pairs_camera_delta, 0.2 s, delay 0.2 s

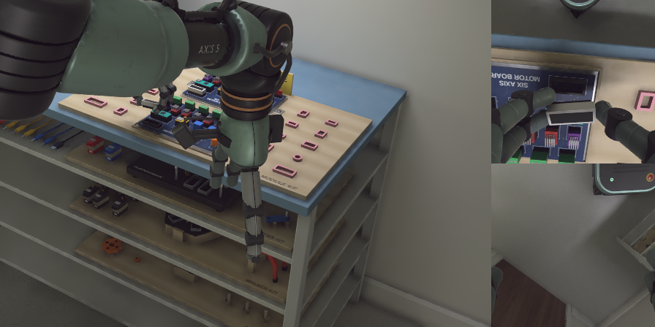R -10 59 842, -7 83 55, -27 -55 79, 126, tips 0 -75 146, 12 74 147, -12 74 147. L -214 -137 1498, -3 82 57, -88 -29 37, 36, tips 0 27 146, 12 -24 146, -12 -28 147. Base. Camera 1584, 6 -83 -55

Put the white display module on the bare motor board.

R: position x=+0 y=+0 z=+0 rotation rx=+0.0 ry=+0.0 rz=+0.0 | L: position x=-18 y=-18 z=+22 rotation rx=+8.7 ry=-33.1 rz=-21.8 grip=-16 thumb thumb_x=+0 thumb_y=-6 thumb_z=-1 index index_x=+0 index_y=+1 index_z=-1 middle middle_x=+0 middle_y=+7 middle_z=-2 | base forward=+0 left=+0 turn_left=+0.0
